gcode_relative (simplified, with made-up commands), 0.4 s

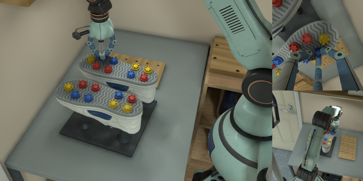R 520 -104 211, 0 -1 -100, 37 -93 0, 17, tips 0 -15 147, 17 7 146, -12 10 147. Base. Camera 144 714 895, 21 -69 -70, -95 -30 1

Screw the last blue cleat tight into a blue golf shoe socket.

G91 G1 X0.3 Y-0.3 Z0.0 A0.0 B0.1 C-9.6 S1.9
M100 (index) -0.7 0.9 0.3
M100 (middle) -0.8 -1.6 -0.1
